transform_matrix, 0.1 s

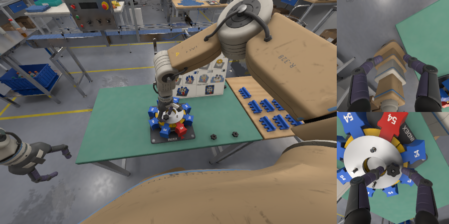R 407 -107 114, 0 0 -100, -57 82 0, 40, tips 0 -29 146, 0 28 146. L 289 347 152, 0 0 -100, 83 -56 0, 47, tips 0 32 146, 0 -32 146. Base. Head -17 54. Camera 87 -19 620, 55 -17 -81, -30 -95 0
right matrix: -0.818 -0.575 0.004 0.407 -0.575 0.818 -0.003 -0.107 -0.001 -0.004 -1.000 0.114; gripper: 0.040; thumb: 0.000 -0.029 0.146; index: 0.000 0.028 0.146
left matrix: 0.563 0.827 0.002 0.289 0.827 -0.563 0.001 0.347 0.002 0.001 -1.000 0.152; gripper: 0.047; thumb: 0.000 0.032 0.146; index: 0.000 -0.032 0.146
base: 0.000 0.000 0.000
head: -0.301 0.950

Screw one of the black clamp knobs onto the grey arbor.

right matrix: -0.477 -0.879 0.003 0.407 -0.879 0.477 -0.002 -0.108 0.000 -0.004 -1.000 0.114; index: 0.000 0.027 0.146
left matrix: 0.563 0.826 0.002 0.289 0.826 -0.563 0.000 0.347 0.001 0.001 -1.000 0.152; gripper: 0.048
head: -0.299 0.950
